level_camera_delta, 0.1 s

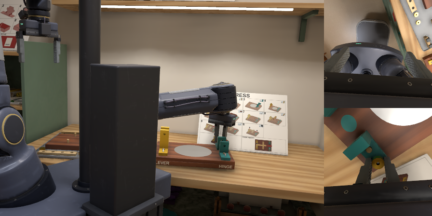R 280 368 1318, -1 100 1, -81 -1 59, 24. L -402 32 1006, 0 100 0, 64 0 77, 110. Base. Camera 436, 1 17 98, 100 -4 0

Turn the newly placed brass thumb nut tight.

R500500500500511500476 L500500500 B500500500
